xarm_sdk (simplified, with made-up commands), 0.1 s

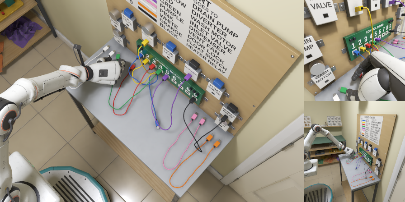R 769 197 70, 55 42 -72, 57 -82 -3, 15, tips 21 41 176, 22 92 178, 8 62 106, -14 57 94, -30 56 85. Base. Camera 362 -459 1368, 27 27 -92, 69 -72 -1
arm.set_servo_cartesian([769.2, 197.1, 69.9, -177.3, -44.0, 33.2])
arm.set_gripper_position(92)
arm.move_thumb(21.4, 41.1, 176.2)
arm.move_index(22.5, 92.2, 177.9)
arm.move_middle(8.4, 61.9, 105.7)
arm.move_ring(-14.2, 57.3, 94.0)
arm.move_little(-30.1, 55.8, 85.0)
base.move(0.0, 0.0, 0.0)

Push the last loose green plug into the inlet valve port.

arm.set_servo_cartesian([785.8, 206.9, 47.1, -177.3, -44.5, 33.9])
arm.set_gripper_position(90)
arm.move_thumb(21.4, 40.5, 176.1)
arm.move_index(22.3, 91.7, 177.8)
arm.move_middle(8.2, 62.1, 105.9)
arm.move_ring(-14.2, 57.3, 93.5)
arm.move_little(-29.9, 55.7, 84.3)
base.move(0.0, 0.1, 0.0)
